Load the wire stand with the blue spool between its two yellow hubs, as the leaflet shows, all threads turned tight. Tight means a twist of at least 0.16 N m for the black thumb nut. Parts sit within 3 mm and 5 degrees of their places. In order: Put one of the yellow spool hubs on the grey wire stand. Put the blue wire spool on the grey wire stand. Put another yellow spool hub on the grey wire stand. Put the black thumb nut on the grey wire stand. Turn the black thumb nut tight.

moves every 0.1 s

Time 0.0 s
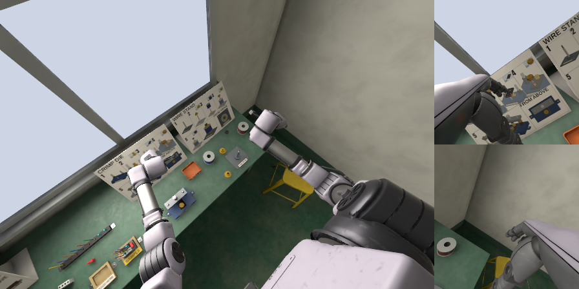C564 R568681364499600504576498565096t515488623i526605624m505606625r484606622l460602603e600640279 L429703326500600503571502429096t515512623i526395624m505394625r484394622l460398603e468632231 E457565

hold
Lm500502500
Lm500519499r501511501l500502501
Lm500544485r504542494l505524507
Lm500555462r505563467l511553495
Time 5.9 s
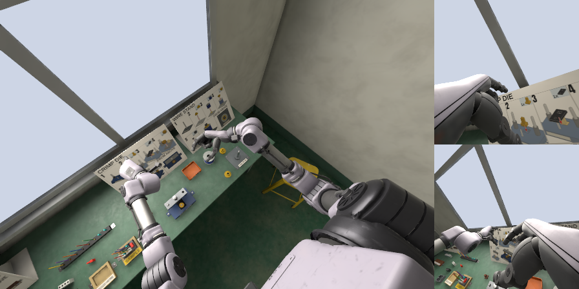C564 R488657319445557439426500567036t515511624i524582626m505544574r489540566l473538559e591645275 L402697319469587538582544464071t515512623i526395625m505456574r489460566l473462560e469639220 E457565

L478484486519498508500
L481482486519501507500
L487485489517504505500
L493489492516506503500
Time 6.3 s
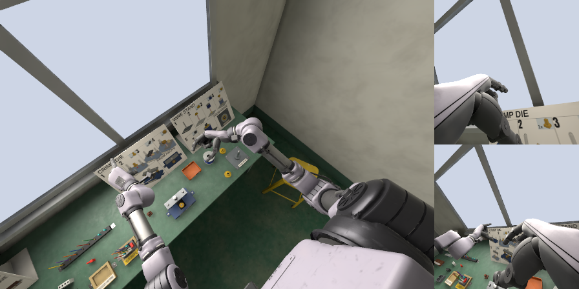C564 R488657319445557439426500567036t515511624i524582626m505544574r489540566l473538559e591645275 L393690315462571560576560477071t515512623i526395625m505456574r489460566l473462560e470643213 E457565

L497492495513508500500
L500494494511509497500e501504492
L500497492509510495500e501503492
L503500492507511493500e501503493
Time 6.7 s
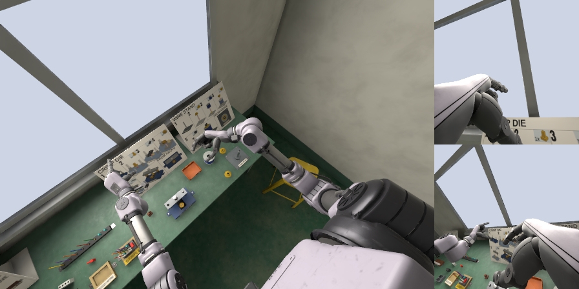C564 R488657319445557439426500567036t515511624i524582626m505544574r489540566l473538559e591645275 L393687313474560575575562477071t515512623i526395625m505456574r489460566l473462560e470644210 E457565

L504503491504510491500
L504507488502509489500
L504509487499508487500
L502511485497506486500
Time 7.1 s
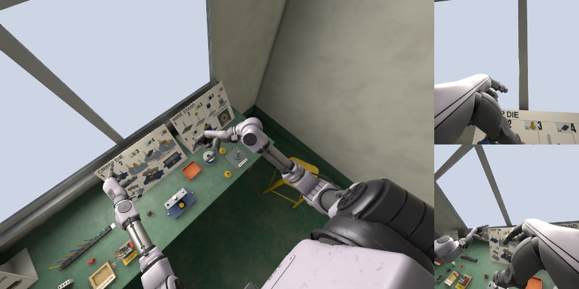C564 R488657319445557439426500567036t515511624i524582626m505544574r489540566l473538559e591645275 L396690308495561579580550467071t515512623i526395625m505456574r489460566l473462560e470646206 E457565

L501512483495504486500
L499513481493501486500
L497513480492498485500
L496513479491496486500
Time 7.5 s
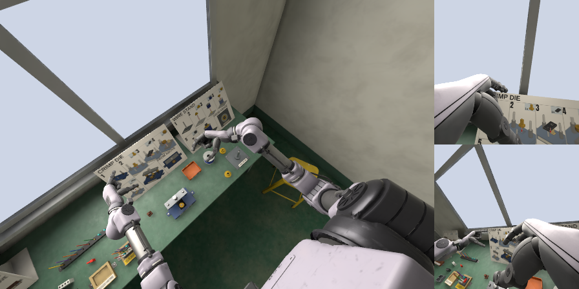C564 R488657319445557439426500567036t515511624i524582626m505544574r489540566l473538559e591645275 L396695300510567573588528461071t515512623i526395625m505456574r489460566l473462560e470647203 E457565

L494512478491494487500
L493510478492493489500
L492508478492491490500
L492507479492490492500
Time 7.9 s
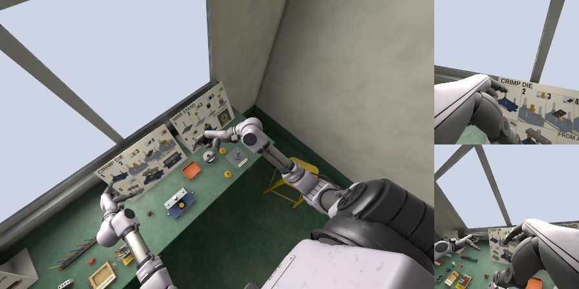C564 R488657319445557439426500567036t515511624i524582626m505544574r489540566l473538559e591645275 L394700290516574566595508468071t515512623i526395625m505456574r489460566l473462560e470647200 E457565

L492506481492490493500
L492505483494491494500
L492503484495491496500
L493502486495492497500
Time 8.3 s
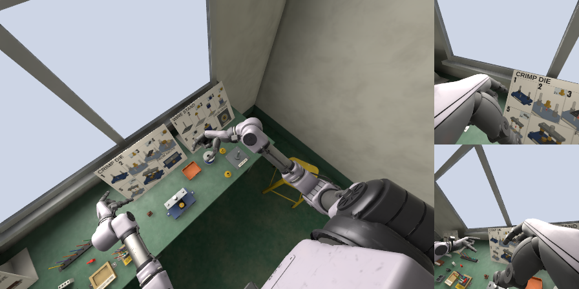C564 R488657319445557439426500567036t515511624i524582626m505544574r489540566l473538559e591645275 L390702282513578561598497482071t515512623i526395625m505456574r489460566l473462560e470648198 E457565

L494501489496493498500
L495500492498494498500
L497501494498496499500
L498500497499498500500
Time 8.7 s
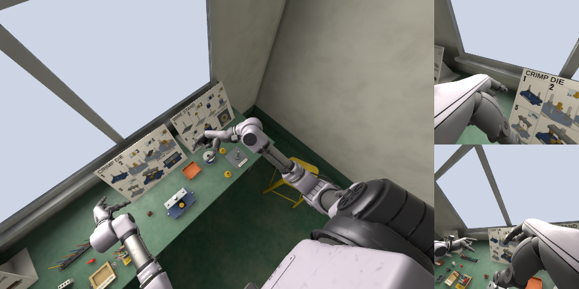C564 R488657319445557439426500567036t515511624i524582626m505544574r489540566l473538559e591645275 L388703278511580558599493491071t515512623i526395625m505456574r489460566l473462560e470648198 E457565

L499500499
hold
hold
hold
B500498500
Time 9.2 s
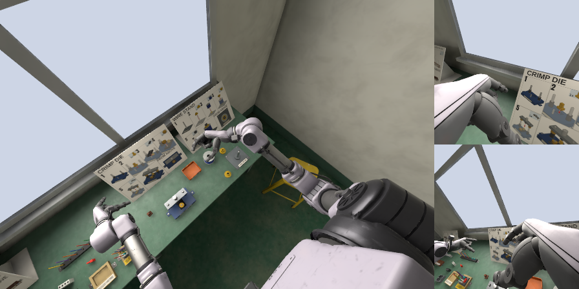C564 R488657319445557439426500567036t515511624i524582626m505544574r489540566l473538559e591645275 L387703277510581558599494492071t515512623i526395625m505456574r489460566l473462560e470648197 E457565

B499493500
B498485500
B497477500
B496470500
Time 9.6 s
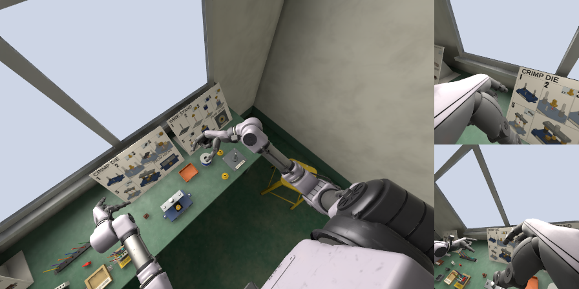C564 R488657319445557439426500567036t515511624i524582626m505544574r489540566l473538559e589645274 L387703277510581558599494491071t515512623i526395625m505456574r489460566l473462560e469648197 E457565

B495464500
B494457500
B493452500
B492446500
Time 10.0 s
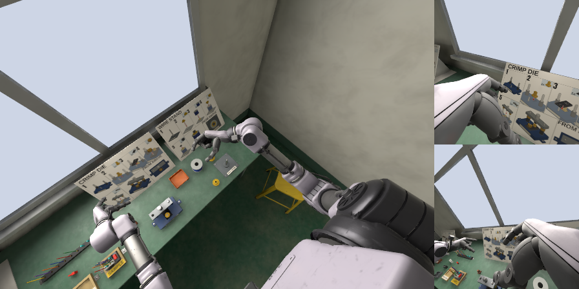C564 R488657319445557439426500567036t515511624i524582626m505544574r489540566l473538559e591645275 L387703277510581558599494491071t515512623i526395625m505456574r489460566l473462560e470648197 E457565

B491441500
B491438500
B491434500
B491432500
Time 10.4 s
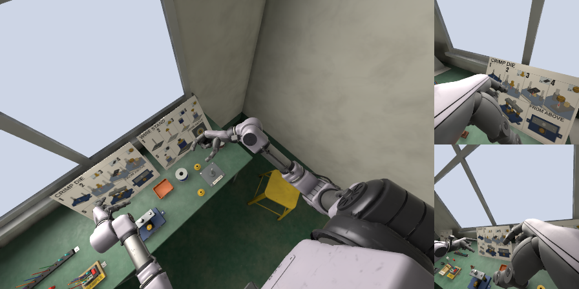C564 R488657319445557439426500567036t515511624i524582626m505544574r489540566l473538559e587645273 L388703277510581558599494491071t515512623i526395625m505456574r489460566l473462560e467648195 E457565

B490431500
B490430500
B490428500
B490428500
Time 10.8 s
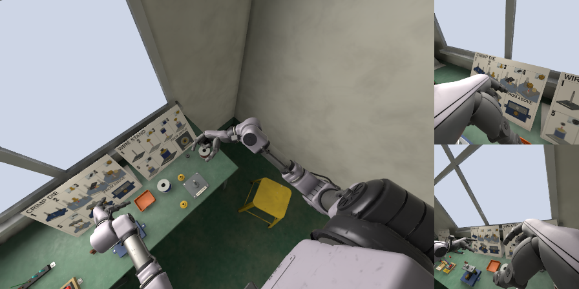C564 R488657319445557439426500567036t515511624i524582626m505544574r489540566l473538559e587645273 L387703277510581558599494492071t515512623i526395625m505456574r489460566l473462560e467648195 E457565

B490429500
B490432500
B491436500
B491439500
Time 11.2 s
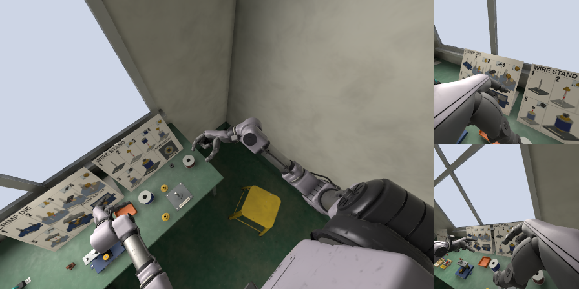C564 R488657319445557439426500567036t515511624i524582626m505544574r489540566l473538559e588645273 L388703277510581558599494492071t515512623i526395625m505456574r489460566l473462560e467648196 E457565

B492444500
B493448500
B494453500
B494460500
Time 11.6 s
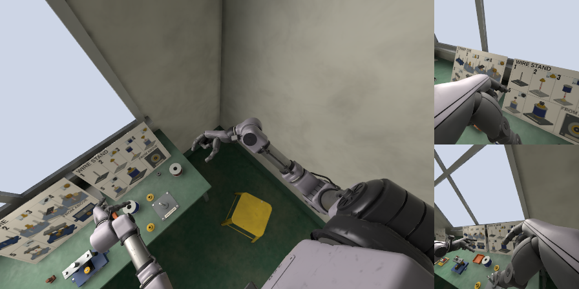C564 R488657319445557439426500567036t515511624i524582626m505544574r489540566l473538559e589645274 L388703277510581558599494492071t515512623i526395625m505456574r489460566l473462560e468648196 E457565

B495467500
B496473500
B497480500
B498487500
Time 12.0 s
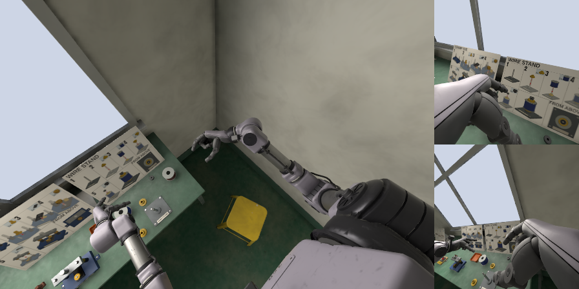C564 R488657319445557439426500567036t515511624i524582626m505544574r489540566l473538559e590645275 L388703277510581558599494492071t515512623i526395625m505456574r489460566l473462560e470648197 E457565

hold
hold
hold
hold
